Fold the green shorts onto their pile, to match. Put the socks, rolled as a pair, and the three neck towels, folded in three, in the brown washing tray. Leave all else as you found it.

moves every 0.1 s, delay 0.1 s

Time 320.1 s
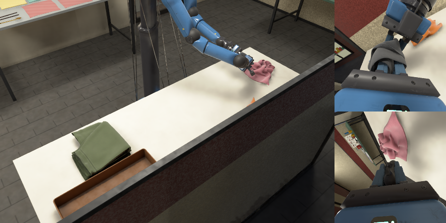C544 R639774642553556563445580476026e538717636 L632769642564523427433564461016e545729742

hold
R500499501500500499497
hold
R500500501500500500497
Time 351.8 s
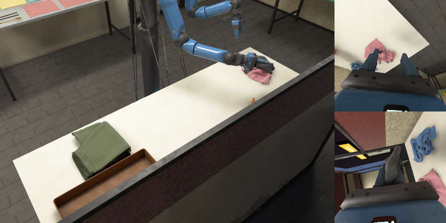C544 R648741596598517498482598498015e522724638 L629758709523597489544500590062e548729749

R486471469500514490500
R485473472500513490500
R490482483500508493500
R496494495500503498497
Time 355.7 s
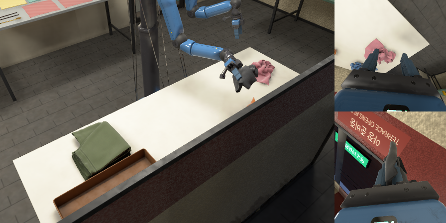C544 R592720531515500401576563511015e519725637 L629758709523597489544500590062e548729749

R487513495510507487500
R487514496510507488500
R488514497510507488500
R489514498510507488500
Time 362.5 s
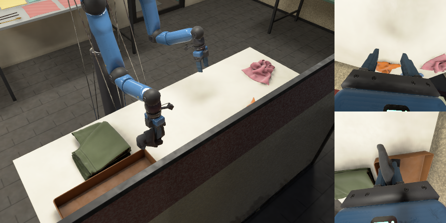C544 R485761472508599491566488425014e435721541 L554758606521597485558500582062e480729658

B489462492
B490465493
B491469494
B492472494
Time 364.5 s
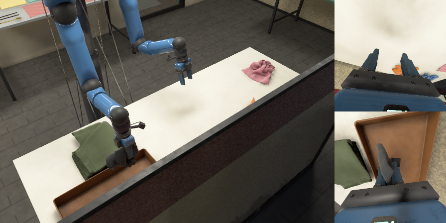C544 R457763446509599488562485423014e408721518 L528758578521597484561500579062e457729633

R517511494496501497500
R517513494496500496500
R517514494495500496500
R517516494495500496500
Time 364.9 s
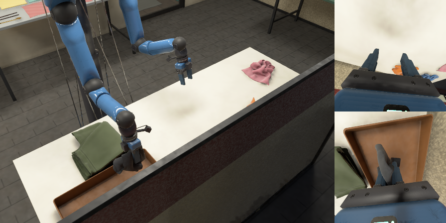C544 R465769443513598483561478423014e410720518 L529758578521597484561500579062e457729633

R517517494495500496500
R516518495495500495500
R515519496494500495500
R512520497494501495500
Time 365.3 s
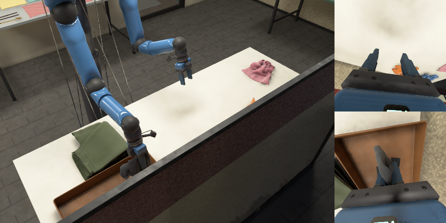C544 R472777441519595476559469425014e412719518 L529758578521597484561500579062e457729633

R510520498494501495500
R508520498494500495500
R506521499494500495500
R504523500494500495500
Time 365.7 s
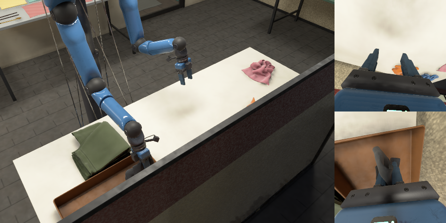C544 R477786439525591468556459428014e412720520 L529758578521597484561500579062e457729633

R503524500493500495500
R503521500493500495500
R502519501494500495500
R499516503496500496500
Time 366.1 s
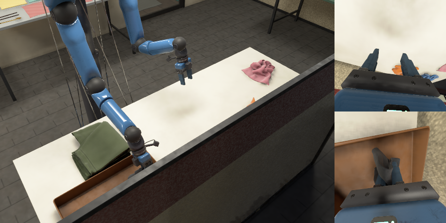C544 R479796439532586459553448433014e411721522 L529758578521597484561500579062e457729633

R496514507497500497500
R493511509497500498500
R491509510497500498500
R492507510
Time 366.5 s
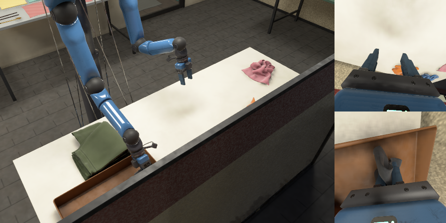C544 R477802442535582455550443435014e409723524 L529758578521597484561500579062e457729633

R493505508498500499500
R496503505
hold
hold
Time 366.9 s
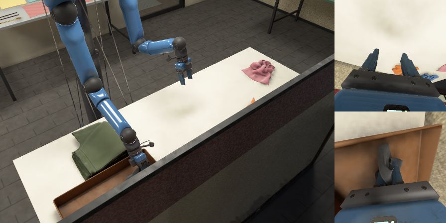C544 R474805445537580453549440437014e406725528 L528758578521597484561500579062e457729633

R499500500
hold
R500499500500500500509
R501498500
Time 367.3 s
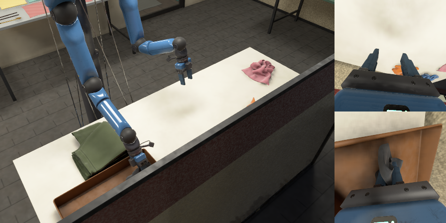C544 R474805445537580453549440437014e405725528 L529758578521597484561500579062e457729633

R501498499500500500517
R501497499
R501497499500500499516
R501498499
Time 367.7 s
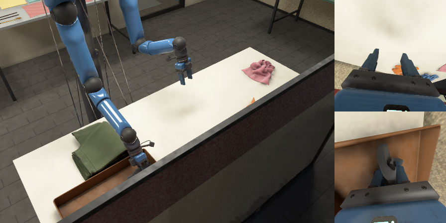C544 R475804445537580453549440437038e406725528 L529758578521597484561500579062e457729633

R500498499500500500509
R500497499
R501497499500500500508
R501497498
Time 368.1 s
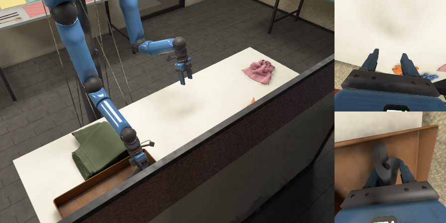C544 R475803444537580453549440437055e406725528 L529758578521597484561500579062e457729633

R501497498500500500509
R501497499
hold
hold
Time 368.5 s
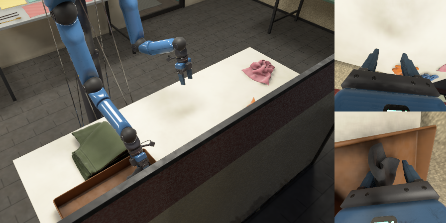C544 R476802444537580453549440437066e406725528 L529758578521597484561500579062e457729633

R500499500
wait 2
R496496504
R491491508
R488487511
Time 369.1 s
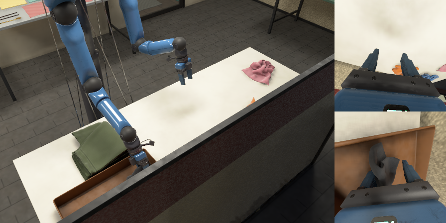C544 R474801445537580453549440437066e405725529 L529758578521597484561500579062e457729633

R489484512
R492482512500500501500
R496480511501500502500
R500479510505500504500
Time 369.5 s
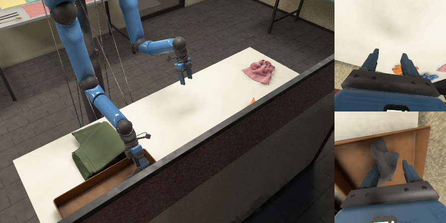C544 R470793450536580453550441437066e399728536 L528758578521597484561500579062e457729633

R503479510510500508500
R505478510512500509500
R506478510512500509500
R507478510511500509500
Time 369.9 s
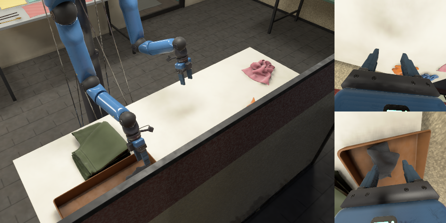C544 R471784455527590465555456429066e401727535 L529758578521597484561500579062e457729633

R507479509510500508500
R507482507508500506500
R507486505506500505500
R504492503504500503500
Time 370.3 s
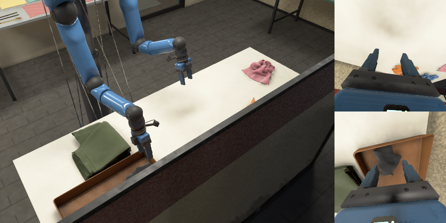C544 R474775458517596477559471425066e408725529 L529758578521597484561500579062e457729633

hold
hold
R492500493500500500497
R483501487500500500493
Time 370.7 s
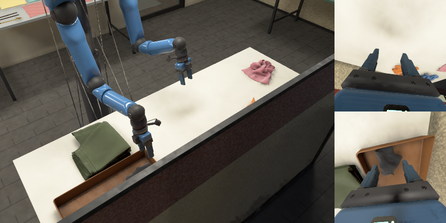C544 R475774458516597480560474424066e410723527 L529758578521597484561500579062e457729633

R478502483501500500500
R475503480501500500487
R472506478
R472508478501501501494
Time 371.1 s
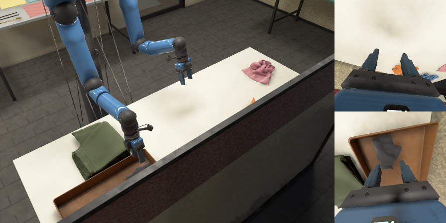C544 R465775450516597480560475424053e407723525 L529758578521597484561500579062e457729633

R472510478
R473512479500500501494
R475514481
R478516483501500501493
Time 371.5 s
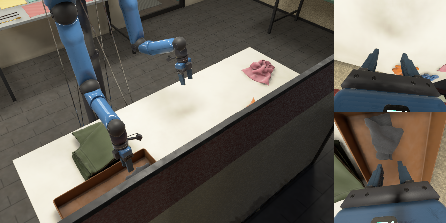C544 R453781441514597482560477423041e404723521 L529758578521597484561500579062e457729633

R481521486
R484526487500500500493
R487531490
R491533493
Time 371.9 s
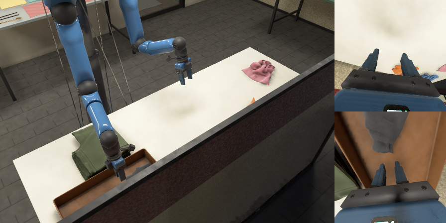C544 R445791434514597483560478423027e403721516 L529758578521597484561500579062e457729633

R495531497
R499527500
R502522502
R503517502
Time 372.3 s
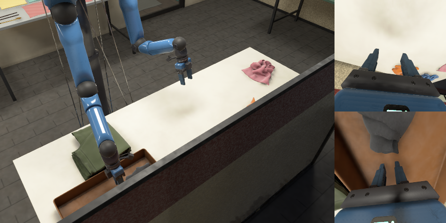C544 R443804433514597483560478423027e403719512 L529758578521597484561500579062e457729633

R502510502
hold
hold
hold
R503500503
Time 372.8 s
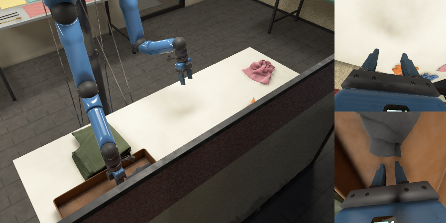C544 R444808434514597482560477423027e405718510 L529758578521597484561500579062e457729633

R506500505
R508499507
R510499509
R512500510
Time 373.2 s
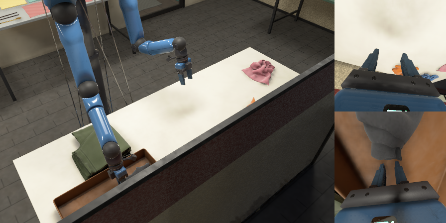C544 R446808436514597482560477423027e405718512 L529758578521597484561500579062e457729633

R512500510
R512499510500500500497
R511499509500500500496
R509500508500500500509
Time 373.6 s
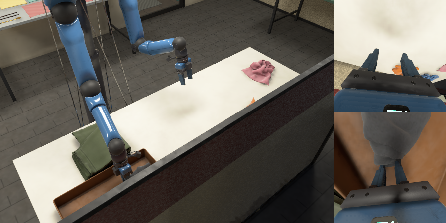C544 R451808440514597482560477423027e407719514 L529758578521597484561500579062e457729633

R507500506
R504499503
hold
hold
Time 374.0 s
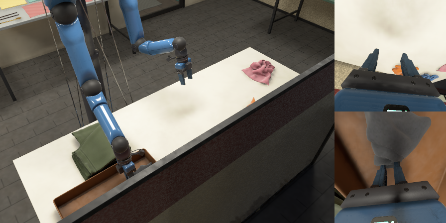C544 R454808443514597482560478423023e408720516 L529758578521597484561500579062e457729633

R500500500
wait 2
R502500502
R505500504
R507500506
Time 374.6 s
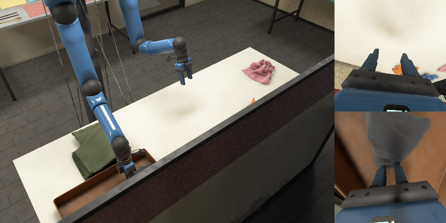C544 R455808443514597482560478423026e408720516 L529758578521597484561500579062e457729633

R508499507
R509499507
R509500507
R507500506
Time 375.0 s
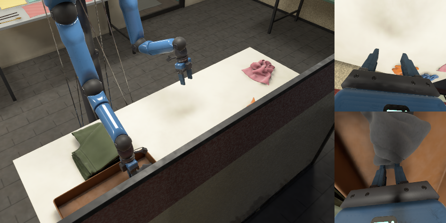C544 R458808446514597482560478423026e409720517 L529758578521597484561500579062e457729633

R505500504
R503500502
R501500501
hold
